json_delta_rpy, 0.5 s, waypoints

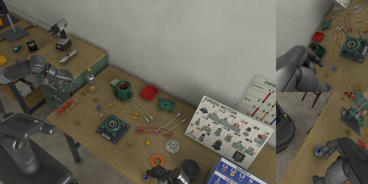R 379 -372 33, -1 0 -100, 4 100 0, 47, tips 15 16 124, 24 78 125, 6 77 125, -10 40 66, -21 39 59. L 419 253 351, 0 0 -100, -82 57 0, 24, tips 16 -19 124, 15 -75 125, 6 -43 74, -10 -40 66, -22 -39 59. Base. Camera -37 -466 1225, 57 34 -75, 56 -83 5

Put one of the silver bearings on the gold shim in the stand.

{"right": {"position": {"x": 0.4, "y": 31.8, "z": 22.4}, "rotation": {"roll": -0.1, "pitch": -0.2, "yaw": 4.4}, "thumb": {"thumb_x": -0.1, "thumb_y": 0.3, "thumb_z": 0.0}, "index": {"index_x": -0.1, "index_y": 0.2, "index_z": -0.8}, "middle": {"middle_x": 0.3, "middle_y": 0.3, "middle_z": 0.1}, "ring": {"ring_x": 0.0, "ring_y": 0.0, "ring_z": 0.2}, "little": {"little_x": 0.2, "little_y": 0.0, "little_z": -0.1}}, "left": {"position": {"x": -0.1, "y": 0.0, "z": 0.0}, "thumb": {"thumb_x": -0.2, "thumb_y": 0.2, "thumb_z": 0.0}, "index": {"index_x": 0.0, "index_y": 0.2, "index_z": 0.0}, "middle": {"middle_x": 0.0, "middle_y": 0.0, "middle_z": 0.1}, "ring": {"ring_x": 0.0, "ring_y": -0.1, "ring_z": 0.1}, "little": {"little_x": 0.2, "little_y": 0.1, "little_z": -0.1}}, "base": {"forward": 0.0, "left": -0.1, "turn_left": 0.0}}
